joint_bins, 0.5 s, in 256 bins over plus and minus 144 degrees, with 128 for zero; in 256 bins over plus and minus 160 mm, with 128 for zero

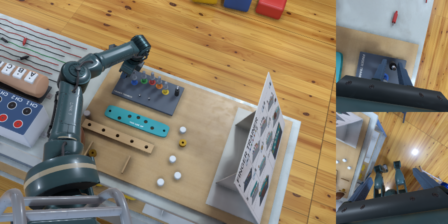R joints 118 37 -87 117 -61 97 -98, 335 -109 327, 0 0 -100, 0 -100 0, 110. L joints 76 78 -98 52 -96 78 -63, 327 720 52, -23 21 -95, 65 76 1, 30. Torso joints 352. Base. Camera 150 -115 1217, 21 45 -87, 95 -31 7

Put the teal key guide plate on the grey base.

128 128 128 128 128 128 128 255 130 129 129 129 127 131 127 162 128 128 128 128
